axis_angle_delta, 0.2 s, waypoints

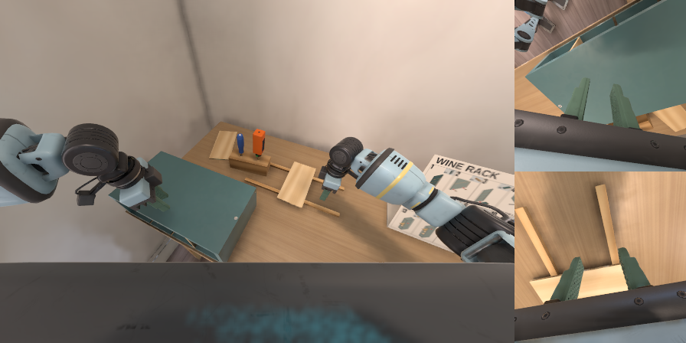R 491 -261 94, -1 0 -100, -90 43 1, 50. L 364 258 240, 8 -15 -99, 91 42 1, 30. Base. Head 0 50. Camera 124 0 652, 64 0 -77, 0 -100 0

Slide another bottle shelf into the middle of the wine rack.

right position: 4.1 3.2 -0.4; rotation: 0.03 -1.00 -0.02 0.5
left position: 0.0 0.0 0.0
base: 0.0 0.0 0.0
